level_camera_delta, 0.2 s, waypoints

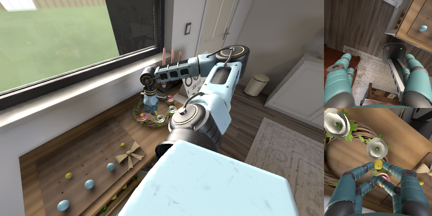R -56 468 436, 0 100 0, -24 0 -97, 15, tips 19 -15 131, 19 16 131, -19 4 131, -19 -7 131. L -390 299 -248, 0 100 0, 39 0 92, 112, tips 19 66 131, 19 -66 131, -19 -66 131, -19 66 131. Base. Head -67 45. Camera 581, 0 71 70, 100 0 0

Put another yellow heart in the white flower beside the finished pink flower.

R502500502501500500485t500508497i500487495m500487493r500512493 L500500500500500500500 B500500500
